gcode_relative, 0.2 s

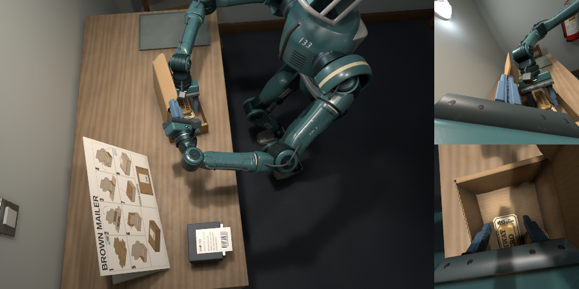R 542 9 912, 10 35 -93, 99 -6 9, 69. L 589 88 1113, -2 -100 0, -73 1 -69, 2. Base. Camera 647 688 2083, -13 -39 -91, -94 33 0

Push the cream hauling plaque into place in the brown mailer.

T1 G91 G1 X-0.5 Y0.3 Z-2.9 A0.0 B0.3 C0.0 S68.5
T2 G91 G1 X0.0 Y0.0 Z0.0 A0.0 B0.0 C0.0 S0.7
